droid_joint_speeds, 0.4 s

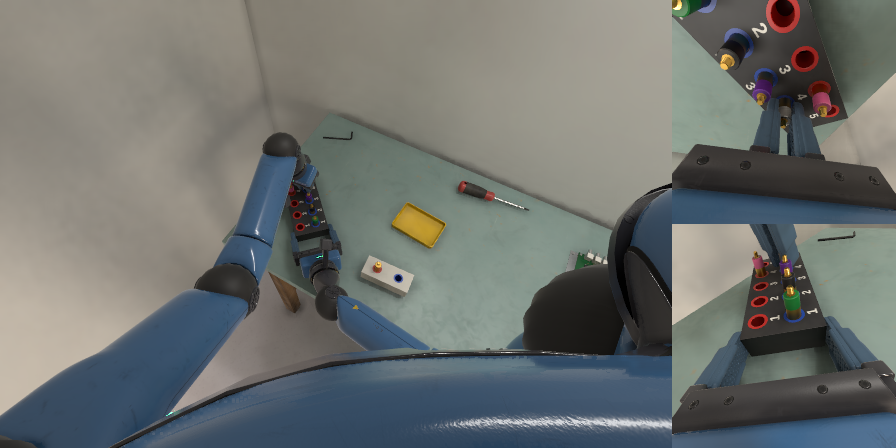R joints -37 -13 91 -72 -36 -98, 496 -58 23, 94 0 -34, 0 -100 0, 90. L joints -26 35 60 4 -76 -14, 634 -71 57, 24 -20 -95, 64 77 0, 15. Torso joints 695. Camera 93 -17 803, 47 -12 -87, -25 -97 0

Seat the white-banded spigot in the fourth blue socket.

[0.00, 0.00, 0.00, 0.00, 0.00, 0.00, 0.15, 0.00, 0.00, 0.01, 0.00, -0.01, 0.00, 0.73, 0.000]
